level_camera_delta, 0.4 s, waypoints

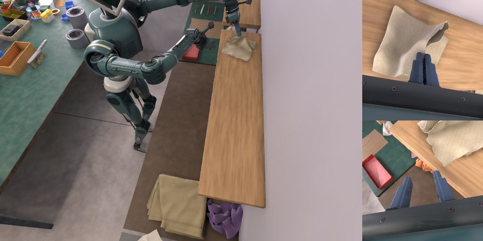R 168 726 955, 54 64 54, 70 0 -71, 40. L 323 684 992, 42 84 -33, -25 -24 -94, 2. Base. Camera 1929, 0 85 53, 100 0 0

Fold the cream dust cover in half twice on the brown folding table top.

R500500500500499500500 L499500497501500500502 B500504500
